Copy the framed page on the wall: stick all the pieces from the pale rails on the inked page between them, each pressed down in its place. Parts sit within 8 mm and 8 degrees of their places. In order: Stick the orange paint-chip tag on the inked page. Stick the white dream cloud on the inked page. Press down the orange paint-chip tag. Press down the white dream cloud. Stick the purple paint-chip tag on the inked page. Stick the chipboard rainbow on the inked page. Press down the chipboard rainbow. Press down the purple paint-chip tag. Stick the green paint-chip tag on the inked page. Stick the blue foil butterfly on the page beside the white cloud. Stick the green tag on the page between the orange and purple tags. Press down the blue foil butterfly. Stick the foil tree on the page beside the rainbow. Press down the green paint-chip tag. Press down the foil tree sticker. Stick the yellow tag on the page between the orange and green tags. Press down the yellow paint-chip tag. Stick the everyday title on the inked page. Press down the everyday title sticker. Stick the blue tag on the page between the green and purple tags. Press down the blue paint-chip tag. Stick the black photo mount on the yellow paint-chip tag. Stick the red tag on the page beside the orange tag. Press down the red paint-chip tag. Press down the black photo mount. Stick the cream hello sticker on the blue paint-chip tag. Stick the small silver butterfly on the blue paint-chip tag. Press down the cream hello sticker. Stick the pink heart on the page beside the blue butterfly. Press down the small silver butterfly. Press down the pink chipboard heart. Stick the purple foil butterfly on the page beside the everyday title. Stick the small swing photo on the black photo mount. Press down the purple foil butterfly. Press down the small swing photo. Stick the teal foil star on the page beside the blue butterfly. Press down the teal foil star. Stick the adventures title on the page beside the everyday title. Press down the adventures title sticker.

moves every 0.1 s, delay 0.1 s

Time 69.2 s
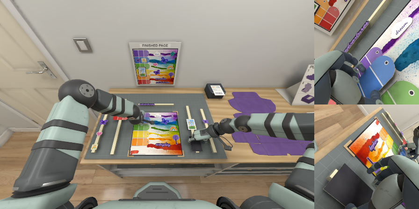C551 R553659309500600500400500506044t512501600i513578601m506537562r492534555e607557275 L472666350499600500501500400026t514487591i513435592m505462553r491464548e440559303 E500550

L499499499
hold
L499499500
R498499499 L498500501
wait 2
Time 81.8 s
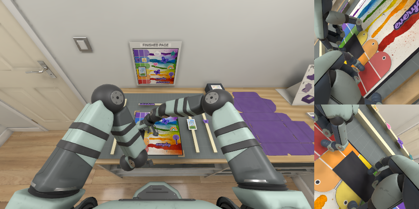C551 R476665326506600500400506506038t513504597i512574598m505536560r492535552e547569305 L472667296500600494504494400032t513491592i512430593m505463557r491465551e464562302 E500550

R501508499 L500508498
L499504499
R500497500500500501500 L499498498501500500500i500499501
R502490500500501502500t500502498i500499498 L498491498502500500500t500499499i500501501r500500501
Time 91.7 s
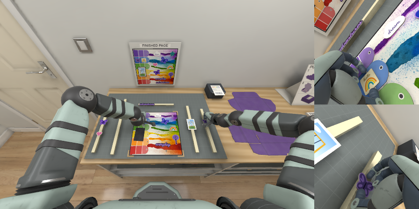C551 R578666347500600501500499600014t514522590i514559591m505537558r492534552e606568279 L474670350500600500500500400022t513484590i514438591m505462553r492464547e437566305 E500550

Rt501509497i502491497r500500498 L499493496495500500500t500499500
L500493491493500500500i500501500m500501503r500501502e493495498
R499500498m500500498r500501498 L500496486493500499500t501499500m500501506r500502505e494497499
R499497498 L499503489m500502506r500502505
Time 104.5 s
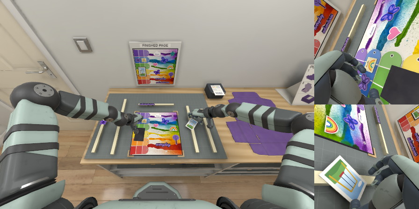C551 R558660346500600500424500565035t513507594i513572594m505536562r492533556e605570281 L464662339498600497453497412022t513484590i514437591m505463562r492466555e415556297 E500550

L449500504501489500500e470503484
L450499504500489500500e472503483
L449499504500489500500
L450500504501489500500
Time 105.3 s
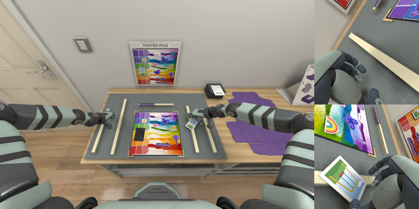C551 R558660347500600500424500565035t513507594i513572594m505536562r492533556e605570282 L420662344500600499485499401022t513484590i514437591m505463562r492466555e393558282 E500550

L470499502501489500500
L483499500500492500500
hold
L500499499
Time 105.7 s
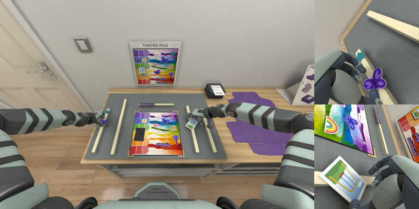C551 R558660347500600500424500565035t513507594i513572594m505536562r492533556e605570282 L406662345500600500500500400022t513484590i514437591m505463562r492466555e389559278 E500550

hold
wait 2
L501499499
R501500499 L502499499
hold
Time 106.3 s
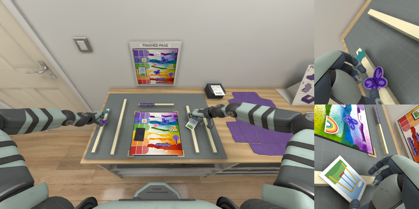C551 R558660347500600500424500565035t513507594i513572594m505536562r492533556e605570282 L406662345500600499501499400022t513484590i514437591m505463562r492466555e389559278 E500550

R501499499
hold
hold
L500505500
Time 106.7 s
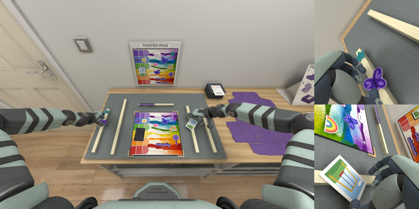C551 R558660347500600500424500565035t513507594i513572594m505536562r492533556e605570281 L407662345500600499501499400022t513484590i514437591m505463562r492466555e389558278 E500550

L500511501
L500512500
L500509499e500510503
hold
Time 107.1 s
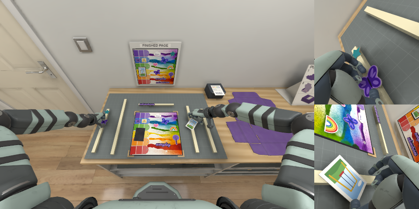C551 R558660347500600500424500565035t513507594i513572594m505536562r492533556e605570281 L407666345500600499501499400022t513484590i514437591m505463562r492466555e390561280 E500550

L500501498
hold
Lt500497500i500503501
Lt501493500i501506501
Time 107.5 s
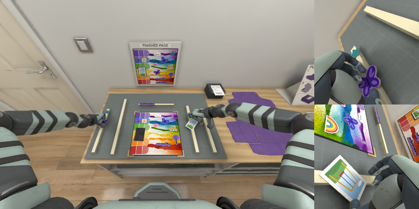C551 R558660347500600500424500565035t513507594i513572594m505536562r492533556e605570282 L407667346500600500501500400022t513485590i514437591m505463562r492466555e390562280 E500550

Lt501490500i501510501
L500502498500500500500t500499500i500501500
Lt501495498i501503498m500500498r500500498
Lt501492497i501506497m500500497
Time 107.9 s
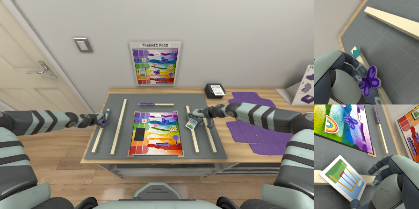C550 R558660347500600500424500565035t513507594i513572594m505536562r492533556e605570282 L407667346500600500501500400017t513482591i514441591m505463562r492466555e389563280 E500550

Li501507497r500500498
Lt501490497i501509497m500500497r500500498
Lt502490497r500500498
Lm500500497r500500498
Lr500500498
hold
L500499499m500500498r500500498
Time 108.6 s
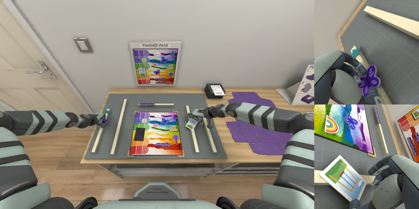C550 R558660347500600500424500565035t513507594i513572594m505536562r492533556e605570282 L407667346500600500501500400017t513481590i514440591m505463556r492466550e389563280 E500550

L500495499
L505490498500499500500t501492498i501507498m500500498r500499498
L513487496500497500500t500496499i500504499m500499498
L527488493500495500500t500497499
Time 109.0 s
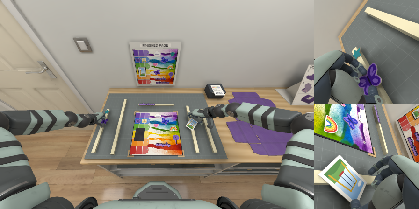C551 R558660347500600500424500565035t513507594i513572594m505536562r492533556e605570281 L407665345500600500501500400015t514480590i514442591m505463554r492466549e390561279 E500550

L542493489500495500500r500499499
L551497488500495500500
L555499487500495500500
L554500487500495500500t500496499i501504499
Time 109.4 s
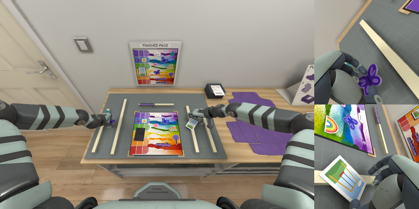C551 R558660347500600500424500565035t513507594i513572594m505536562r492533556e605570282 L424662342500600500509500400015t514480590i514442591m505462553r492464547e396557285 E500550

L553500486499495500500t500497499e541503528
L553500486499494500500e546506527
L553499487500494500500
L553499487500495500500
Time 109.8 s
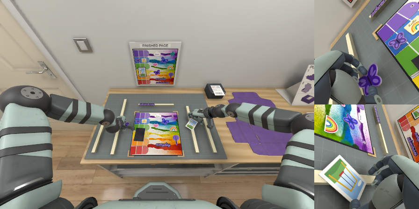C551 R558660347500600500424500565035t513507594i513572594m505536562r492533556e605570281 L448662336500600499516499401015t514480590i514442591m505462553r492464547e413558296 E500550

L553500487500495500500
L553500486500494500500
L553499486500494500500
L552502487500494500500e554515501
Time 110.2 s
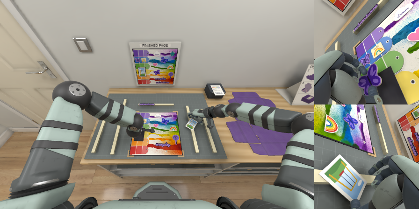C551 R558660346500600500424500565035t513507594i513572594m505536562r492533556e604570281 L471662331500600500524500403015t514480590i515442591m505462553r492464547e439561304 E500550

L551507487500495500500e553519497
L544509489500495500500e546518494
L532509492500495500500e533518494
L519507494500496500500t500496499e521513495
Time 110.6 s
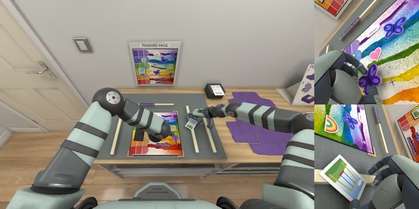C551 R557660347500600500424500565035t513507594i513572594m505536562r492533556e604570281 L493664326500600500532500405015t514480590i515442591m505462553r492464547e461567303 E500550

Lt500495499i500505499
L500500499
hold
hold
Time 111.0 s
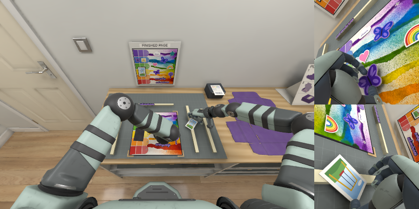C551 R557660347500600500424500565035t513507594i513572594m505536562r492533556e604570281 L498666325500600500535500406015t513480591i514442592m505462553r492464547e467570301 E500550

hold
hold
L498500499
L497500499
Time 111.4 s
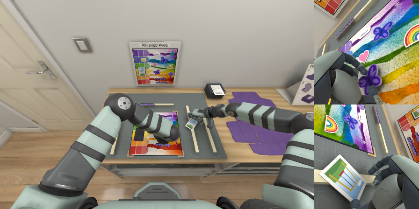C551 R557660347500600500424500565035t513507594i513572594m505536562r492533556e604570281 L498666325500600500535500406015t513480591i514442592m505462553r492464547e467570301 E500550

hold
hold
hold
R499505500499497499500 L499503498
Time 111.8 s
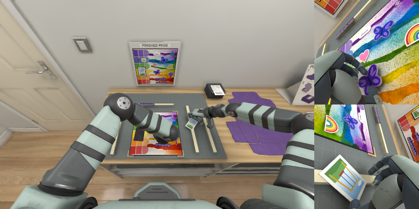C551 R557660347500600500424500565035t513507594i513572594m505536562r492533556e604570281 L498666325500600500535500406015t513480591i514442592m505462553r492464547e467570301 E500550

R498511500499495497500 L499508497
R498511500499497498500 L498509498
R499509499 L498507499
R500506499 L500504499
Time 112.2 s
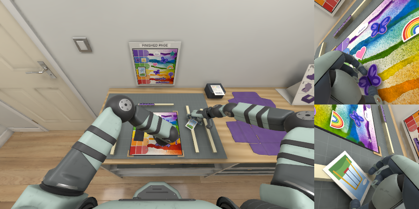C551 R557664347502600498422503562035t513507594i513572594m505536562r492533556e602571284 L498670324500600500535500406015t513480591i514442592m505462553r492464547e467572301 E500550

R500503498 Li501505498
R500503498 Lt500494498i501506498
Ri500500501 Lt500493497i501507497
Lt501492497i502508497
Rt500501499i500499500 Lt501491497i502509497
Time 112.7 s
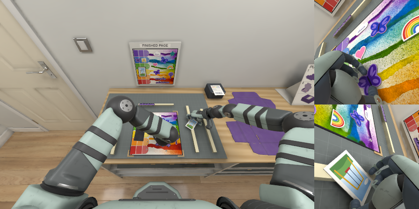C550 R557665348501600499422502562034t513507593i513571593m505536562r492533556e602572285 L498670325499600500535500406015t514480591i514442591m505462553r492464547e468573302 E500550

R500503498t500502501i500498500 Lt501490496i502510496
Rt500505500i500494499m500500498r500501498 L500501499500500499500
Rt500509499i501490498m500500497r500500497
Rt501511498i502488497
Rt500508498i501491498m500500497r500500498
Rt500509496i501490497r500500498
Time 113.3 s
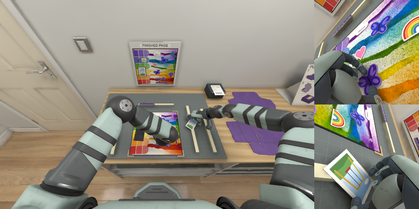C550 R557665347501600499422502562029t513511593i513568592m505536560r492534553e602572285 L498670325500600500535500406015t514480591i514442591m505462553r492464547e468573302 E500550

Rt500510496m500500497r500500498
Rt501510497r500500498
Rm500500497r500500498
R500500499
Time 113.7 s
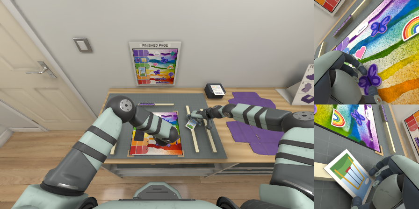C550 R557665347502600498422502562029t513510592i513568591m505536556r492534550e602572285 L498670325500600500535500406015t514480591i514442591m505462553r492464547e467573302 E500550

R500496499m500500498r500501498
R500493499
R500494499
Rm500501499r500501499
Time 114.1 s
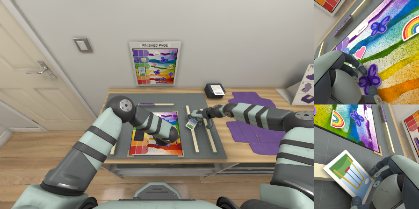C551 R557664347502600498422503562029t513510592i513568591m505537554r492535548e602571284 L498670325500600500535500406015t514480591i514442591m505462553r492464547e467573302 E500550

R499499499
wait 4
R498499500
hold
R499499499
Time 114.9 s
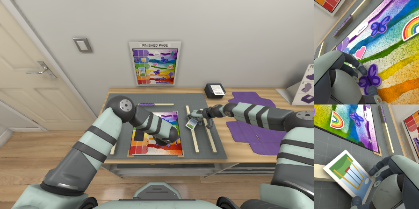C551 R557664347502600498422503562029t513510592i513568591m505537553r492536547e602571284 L498670325500600500535500406015t514480591i514442591m505462553r492464547e467573302 E500550

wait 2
Lt500495499i501505499
Lt500501500i500501500
Li500499500
L500500498t500501500
L500500498t500501500i500498500
Lt500502500i500498500
Lt500503500i500497500
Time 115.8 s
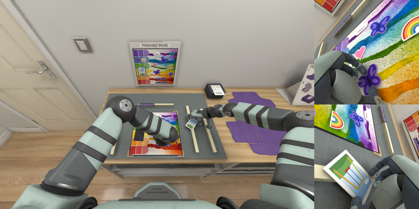C551 R557663347502600498422503562029t513510592i513568591m505537553r492536547e602571284 L498670324500600500535500406017t513481590i514441591m505462553r492464547e467573301 E500550

Lt500503500i500497500
Li499497501
Lt499502500
L499498499498500500500
L499494498496500499500t500499500i500498501
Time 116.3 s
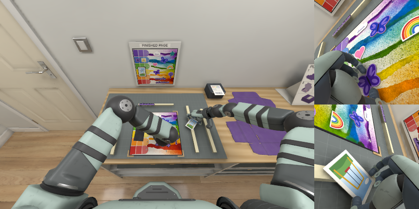C551 R557663347502600498422503562029t513510592i513568591m505537553r492536547e602571284 L498670324500600500535500406022t513484590i514438591m505462553r492464547e467573301 E500550

L502492494495500498500
L504493488494500497500i500501500m500501504r500501503
L504499488495500498500i500501500m500500505r500502505
L502506493m500500505r500502505
